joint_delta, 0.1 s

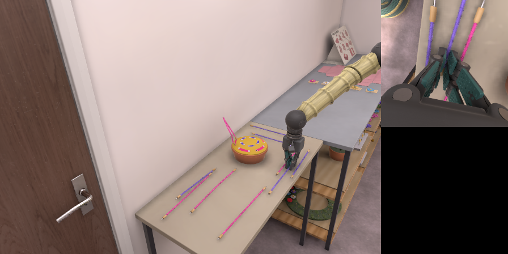R joints 84 54 66 112 75 65 -25, 633 -259 17, 0 1 -100, 100 -6 0, 7. Torso joints 743. Base. Camera 282 865 847, 56 -68 -48, -79 -61 -8

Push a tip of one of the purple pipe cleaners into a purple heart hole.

R494501499495500489494497 B500500500
